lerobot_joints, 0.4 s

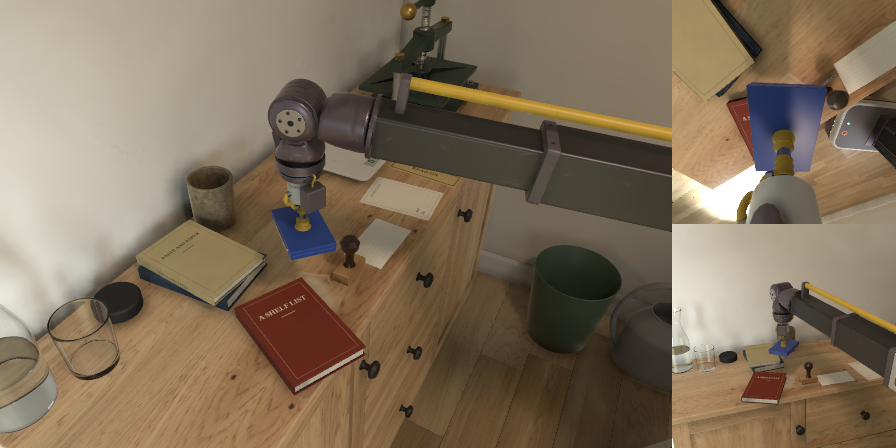R joints 29 96 174 186 0 -96 -139, 780 -407 941, 0 0 -100, -94 -34 0, 0. Torso joints 546. Camera 917 245 1465, -22 -76 -61, -96 27 0
{"j1.pos": 29.1, "j2.pos": 96.0, "j3.pos": 173.9, "j4.pos": 186.1, "j5.pos": -0.2, "j6.pos": -95.8, "j7.pos": -138.9, "grip.pos": 0, "t1.pos": 546.2}

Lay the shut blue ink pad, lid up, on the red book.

{"j1.pos": 24.4, "j2.pos": 92.6, "j3.pos": 167.7, "j4.pos": 179.7, "j5.pos": -0.1, "j6.pos": -92.4, "j7.pos": -146.6, "grip.pos": 0, "t1.pos": 546.2}
